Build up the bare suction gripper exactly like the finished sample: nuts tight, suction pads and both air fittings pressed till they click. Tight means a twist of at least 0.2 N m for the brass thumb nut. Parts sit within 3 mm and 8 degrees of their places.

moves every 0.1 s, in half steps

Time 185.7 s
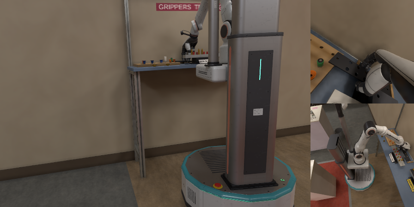C512 R564512726497600501476498597067t520534676i530622678m504621677r486553584l470553578e600390612

Rt501506500m501498499
Rm503500500
Rm504501502
Rt500502500m504503502
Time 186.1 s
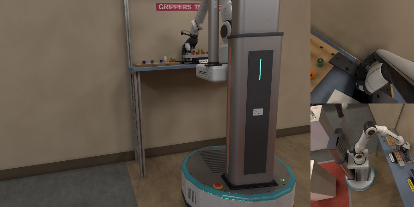C512 R564512726497600501476498597060t521540676i530622678m507621678r486553584l470553578e600390612

Rm500502501
Rt500500501m498500500
Rt500499501
hold
Rm499500499
R501500498
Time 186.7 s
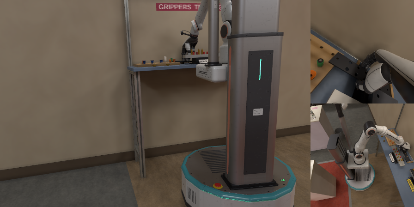C512 R564512726497600501476498597061t521540677i530622678m506622678r486553584l470553578e600390612

R500502500497500501500
R500504500
R501504498
hold
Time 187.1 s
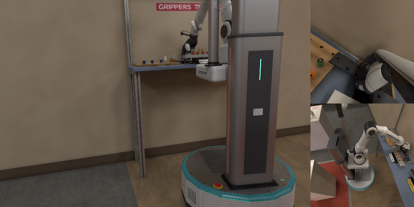C512 R563513726497600500476500597061t521540677i530622678m505622678r486553584l470553578e600391613

hold
hold
Rt500511500i500485500m500489501
hold
Rt500510500i500486500m500488501
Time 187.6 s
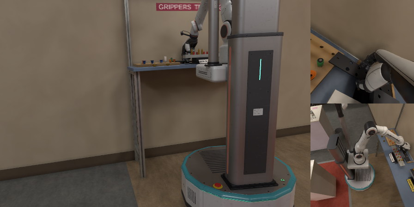C512 R563513726497600500476499597054t521541678i530616679m505617679r486553584l470553578e600391613

Rt501520496i500484499m500487499
Rt501525494i500484498m501487498
Rt500528493
Rt499531492
Rt498532492
Rt497532491m500488498
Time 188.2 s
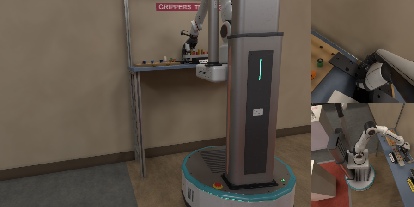C512 R564513726497600500477499597052t521542679i530615679m506616679r486553584l470553578e600391612

hold
hold
R501492498
R501480498
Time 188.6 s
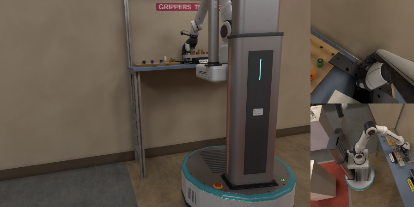C512 R564513726497600499477500597052t518542679i530615678m505617679r486553584l470553578e600391612

R500472500
R501470498
R501480498
hold
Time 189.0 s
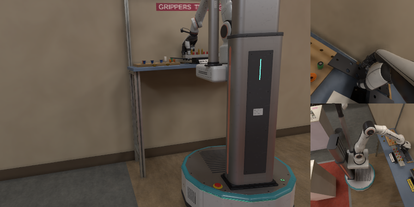C512 R563508726497600500476499597052t516543679i530615678m505618680r486553584l470553578e601390610

hold
hold
R502480496501502498500
R502462496500502496500
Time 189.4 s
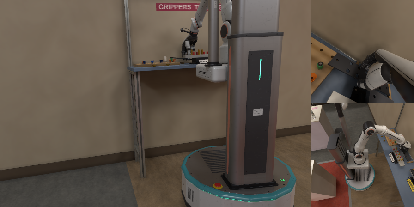C512 R563507726497600500477500597052t516543679i530615678m505618680r486553584l470553578e601389609

R500444496501504494500
R501440494501506494500
R501436494499506493500
R501436494499504493500
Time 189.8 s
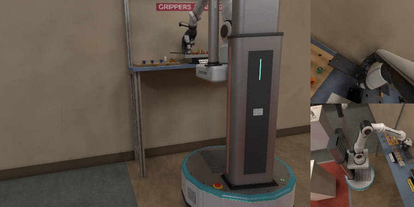C512 R564495725502600500481500598052t516543679i530615678m505618680r486553584l470553578e601387603

R500438496499504493500
R502438492499504493500
R509448482499504493500
R521456473501504494500
